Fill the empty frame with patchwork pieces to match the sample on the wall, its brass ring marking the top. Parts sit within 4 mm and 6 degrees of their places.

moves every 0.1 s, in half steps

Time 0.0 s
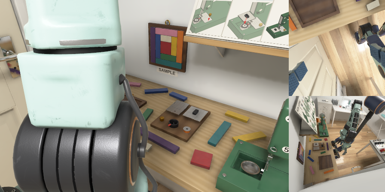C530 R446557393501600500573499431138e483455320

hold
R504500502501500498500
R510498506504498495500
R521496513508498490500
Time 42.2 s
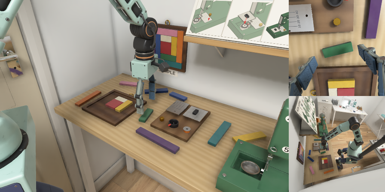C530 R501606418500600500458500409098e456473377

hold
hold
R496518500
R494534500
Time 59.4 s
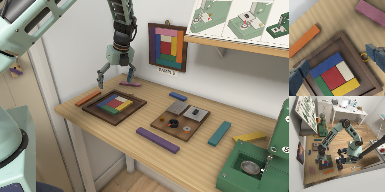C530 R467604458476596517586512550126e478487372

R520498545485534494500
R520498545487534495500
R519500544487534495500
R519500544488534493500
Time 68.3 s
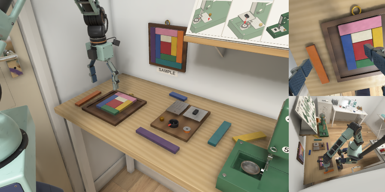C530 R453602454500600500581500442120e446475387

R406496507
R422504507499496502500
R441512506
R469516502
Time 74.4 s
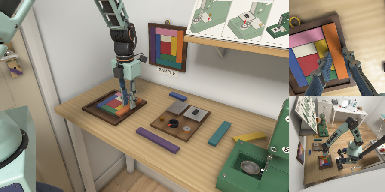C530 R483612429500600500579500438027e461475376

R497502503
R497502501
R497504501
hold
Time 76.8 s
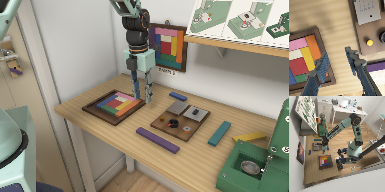C530 R500600420504600505578500438042e462469364

R594500450507502494500
R594498450508502492500
R597498449508500492500
R595500448508500492500
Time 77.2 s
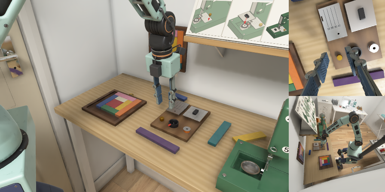C530 R520599409508599510578500437042e469471356

R595502448508502492500
R595502448508502492500
R594502450508502492500
R591502451507500494500
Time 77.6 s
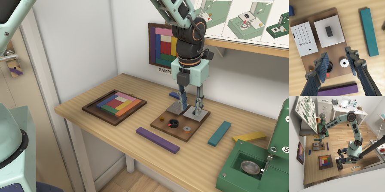C530 R541600398513598516577500437042e478475347

R595502448508500492500
R590506450508502492500
R575510460507502494500
R562514469504500495500
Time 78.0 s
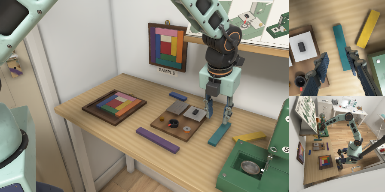C530 R560601388517596521577500436042e486482338

R541518484503500497500
R521516496
R507510499
hold
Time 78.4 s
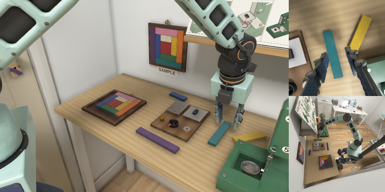C530 R566605385518596523577501436042e490487336

R500500500
hold
R499500502
R491500505501502498500
R484500507
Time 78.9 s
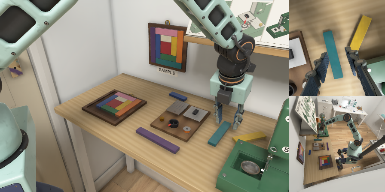C530 R565605386519596523577500436042e489486336

R482502508
R484508508
R491516507498500499500
R498524504
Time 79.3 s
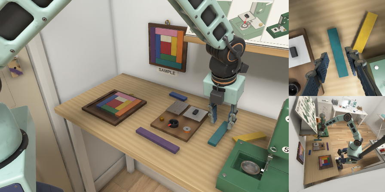C530 R562606387519596522577499436042e488485338

R503530503500500500500
R505532504
R501526503
R502518501
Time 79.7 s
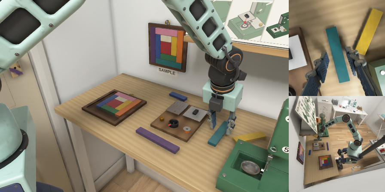C530 R562613388519596522577499436042e491489339

R502510501
R502506501
hold
hold
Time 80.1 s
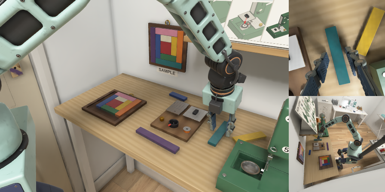C530 R562614388519596522577499436042e492490340

hold
R500500500500500500480
hold
hold
hold
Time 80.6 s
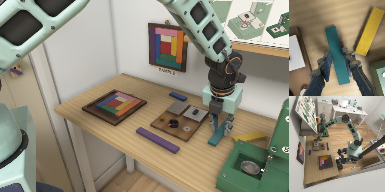C530 R562614388519596522577499436027e492490340

hold
hold
R500494500500500500493
R500484500
R498470499500500500504
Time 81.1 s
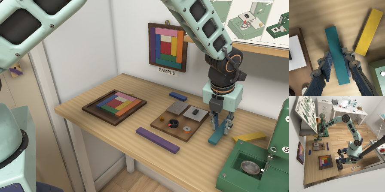C530 R562612388520596522577499436027e491489339

R495458496
R484456498499504502500
R468460504498512504500
R448466515498520504500
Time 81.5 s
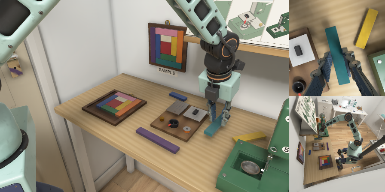C530 R557603389520596521572500431027e485482340

R428470522498528506500
R418476525498534506500
R413482527497536507500
R414486530498536506500
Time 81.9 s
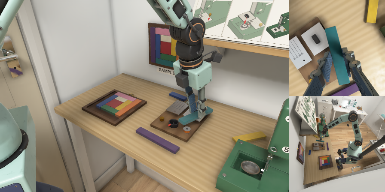C530 R540598394521597514552501415027e472471349

R415490528498536506500
R413492527498534506500
R415494528496534505500
R415496528497536503500
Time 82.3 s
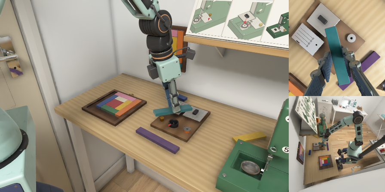C530 R521596400521597507528501404027e458465359

R415500528497536501500
R413500527499536502500
R412500529499536502500
R415500528497536501500
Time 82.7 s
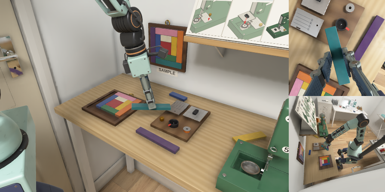C530 R502596406522598500501500400027e445462367

R413502527497538501500e450496527
R412504529498538499500e453498524
R413506527499536497500
R415508528499536497500
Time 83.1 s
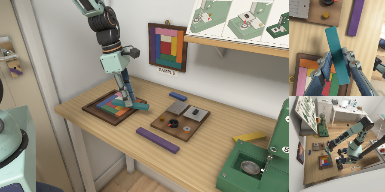C530 R483597412523597493473499404027e434462373

R415512528499536497500
R415516528499536497500
R416520526500534496500
R423526525500532496500
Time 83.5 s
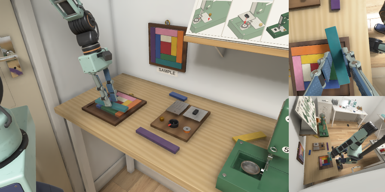C530 R467600418523596486451499413027e423464380

R438532520499526497500
R458532513498518499500
R478526506
R493518501502502501500
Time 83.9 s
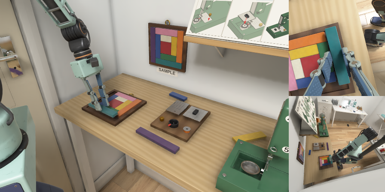C530 R457607421523596482440499420027e417469387

hold
R500502500
hold
hold
R504498500498502499500
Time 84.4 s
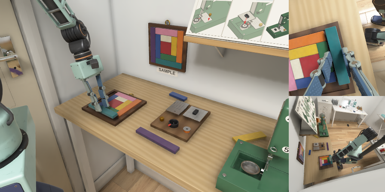C530 R457607421523596482439500421027e417470387

R509500499
R506504500
R502508501
R500512500
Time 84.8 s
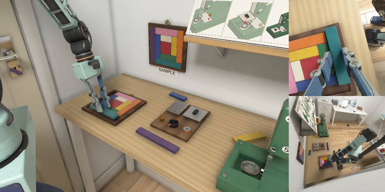C530 R458609421523596482439500421027e418470388

R502514501
R503510503
R504506506
R502502505
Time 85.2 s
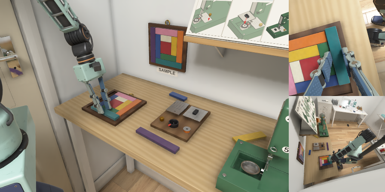C530 R459611422523596482439500421027e418472390

R503502503
R502504501
R502506501
hold
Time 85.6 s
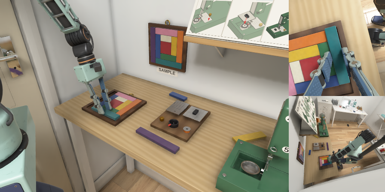C530 R459611422523595481439499421027e418473391

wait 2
R497500501
R497500503502498501500
R497500503
hold
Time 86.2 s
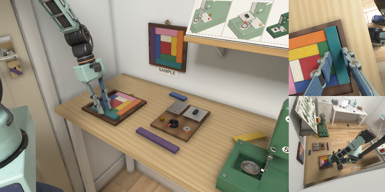C530 R459611422523596482439500421027e418472391

hold
hold
R500500500500500500515
hold
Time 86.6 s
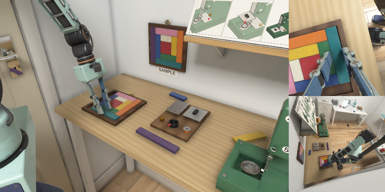C530 R458611423523596482439500421034e418472391

hold
hold
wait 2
R500494500
R500482500
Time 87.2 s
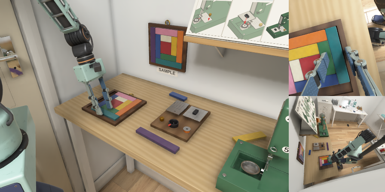C530 R458611423523596482439500421042e418472391

R497468501
R497456501
R506454496
R522464483503502503500
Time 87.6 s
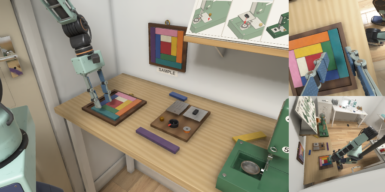C530 R459602422523596483439500420042e418467385

R542478465504502506500
R566488449507502509500
R580496438509504510500
R586500432508504512500
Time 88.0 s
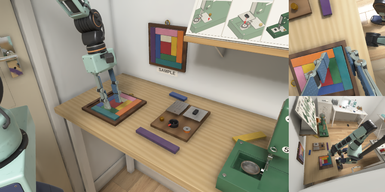C530 R472599412516598487438500422042e427463376

R586500432508502512500
R588502433511504511500
R586504432511504511500
R585504431509502510500
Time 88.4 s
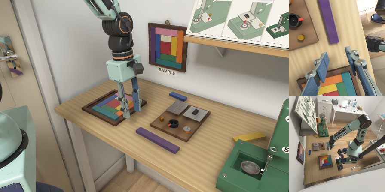C530 R490600397507600495436500424042e442462368

R580508438507502509500
R567514448506502507500
R546520463504502506500
R525520480
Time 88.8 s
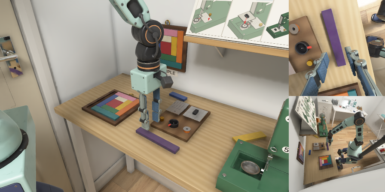C530 R504603386500600500434500425042e454464363

R509516493
R503508499
hold
hold
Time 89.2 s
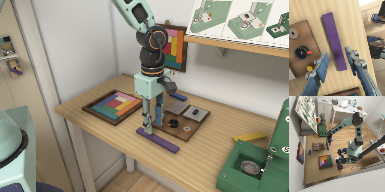C530 R505605385500600500434500425042e456466363

hold
R497514501
R497528503502500501500
R497536503
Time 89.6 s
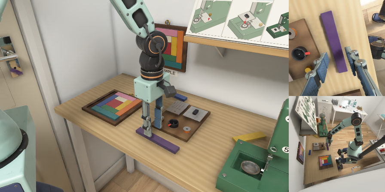C530 R505609385500600500434500425042e458467364

R497534501
R499526502
R500518500
R503510499
